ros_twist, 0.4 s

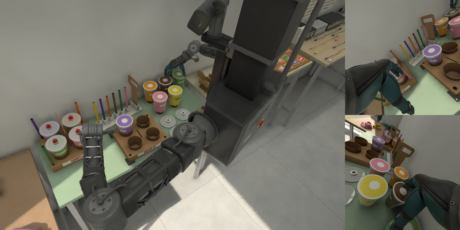R 549 -311 172, 0 0 -100, 62 79 0, 96, tips 15 -12 123, 21 106 124, 4 107 125, -12 107 122. L 451 364 223, 0 0 -100, -94 34 0, 89, tips 14 5 124, 24 -98 126, 6 -99 125, -10 -40 66. Base. Camera -206 661 1151, 41 -53 -74, -75 -66 6

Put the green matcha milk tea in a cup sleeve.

right_twist: {linear: {x: 0.044, y: -0.134, z: 0.004}, angular: {x: 0.00, y: 0.00, z: 0.10}}
right_gripper: {position: 0.096}
right_thumb: {thumb_x: 0.000, thumb_y: 0.000, thumb_z: 0.000}
right_index: {index_x: 0.000, index_y: 0.000, index_z: 0.000}
right_middle: {middle_x: 0.000, middle_y: 0.000, middle_z: 0.000}
right_ring: {ring_x: 0.000, ring_y: 0.000, ring_z: 0.000}
left_twist: {linear: {x: 0.000, y: 0.000, z: 0.000}, angular: {x: 0.00, y: 0.00, z: 0.00}}
left_gripper: {position: 0.089}
left_thumb: {thumb_x: 0.000, thumb_y: 0.000, thumb_z: 0.000}
left_index: {index_x: 0.000, index_y: 0.000, index_z: 0.000}
left_middle: {middle_x: 0.000, middle_y: 0.000, middle_z: 0.000}
left_ring: {ring_x: 0.000, ring_y: 0.000, ring_z: 0.000}
cmd_vel: {linear: {x: 0.000, y: 0.000}, angular: {z: 0.000}}
